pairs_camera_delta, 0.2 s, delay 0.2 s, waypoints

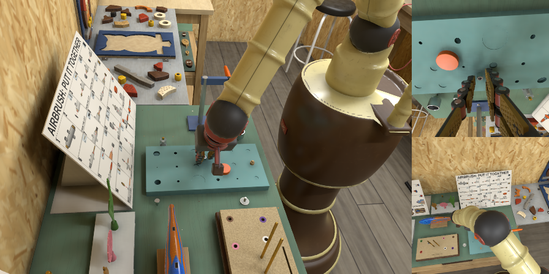R -1 49 919, -16 31 94, -99 1 -17, 19. Base. Camera 713, 10 -73 -68

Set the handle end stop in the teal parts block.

position x=-1 y=-9 z=+12 rotation rx=-27.8 ry=+1.1 rz=-4.8 | base forward=+0 left=-1 turn_left=+0.0
